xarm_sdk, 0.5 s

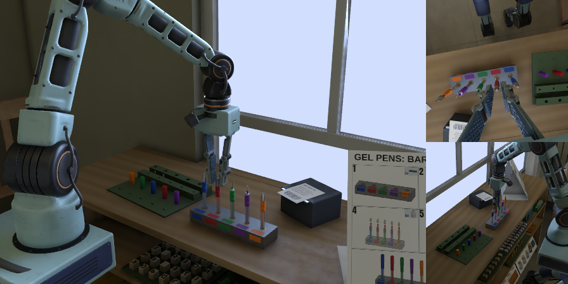R 435 -137 139, 0 0 -100, -1 100 0, 20. Camera -509 -759 644, 78 52 -34, 56 -83 -1
arm.set_servo_cartesian([435.1, -136.9, 139.5, -179.9, 0.0, -179.2])
arm.set_gripper_position(125)

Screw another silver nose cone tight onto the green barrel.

arm.set_servo_cartesian([446.4, -106.4, 186.1, -179.9, 0.1, -175.7])
